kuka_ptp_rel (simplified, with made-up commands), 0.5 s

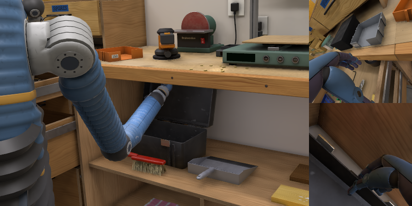R joints 42 13 28 65 42 25 -54, 919 -790 342, 61 -76 -19, 12 -15 98, 6, tips 17 24 145, 16 54 141, 6 36 68, -9 36 58. L joints 99 14 -78 101 55 -98 81, 716 -144 539, 0 0 -100, -100 0 0, 116, tips 15 27 139, 23 -111 142, 6 -111 142, -10 -112 137. Torso joints 233. Camera -981 -258 748, 95 -20 -26, -22 -98 -5

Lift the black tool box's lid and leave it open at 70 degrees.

R: PTP_REL {A1 -2.86, A2 -0.90, A3 -1.06, A4 3.92, A5 -0.63, A6 1.11, A7 1.03}
R: GRIP(6.9)
R: SET_thumb({thumb_x -1.1, thumb_y 0.3, thumb_z 0.0})
R: SET_index({index_x -1.0, index_y 2.9, index_z 0.7})
R: SET_middle({middle_x 0.8, middle_y -1.2, middle_z 6.7})
R: SET_ring({ring_x 0.0, ring_y -3.3, ring_z 7.4})
